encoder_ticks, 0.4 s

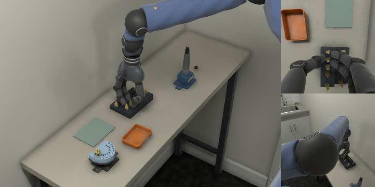R joints 113 21 -115 91 -69 23 151, 832 -48 58, 0 8 -100, 99 16 1, 14, tips 0 -19 177, 15 17 178, -15 18 178. Torso joints 571. Base. Camera -181 796 1126, 59 -52 -62, -67 -75 0
3339,2292,735,3088,1266,2307,3763,14,0,-19,177,15,17,178,-15,18,178,571,0,0,2048

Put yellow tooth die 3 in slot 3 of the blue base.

3338,2291,728,3089,1276,2306,3765,14,0,-19,177,15,17,178,-15,18,178,572,0,0,2048
